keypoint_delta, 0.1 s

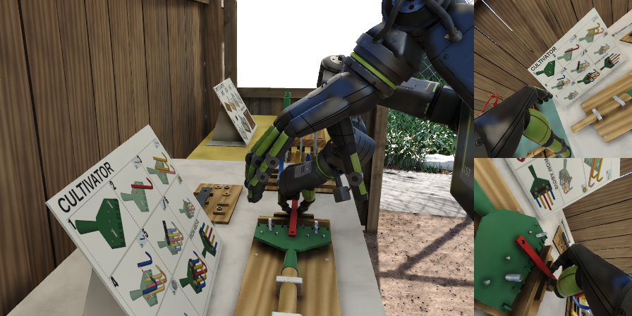R 127 393 921, 5 87 49, -99 -3 16, 1, tips 15 35 124, 16 58 125, 7 45 63, -10 43 56, -22 42 51. L 81 179 479, 0 100 0, 99 0 -16, 96, tips 15 12 123, 21 -106 124, 4 -106 125, -13 -107 122, -28 -104 102. Base. Camera 451, 0 28 96, 100 1 0

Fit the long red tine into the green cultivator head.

R500503498495497505504497504t503523490i505477489m500500500r500499500l500500500 L500500500500500500500500500
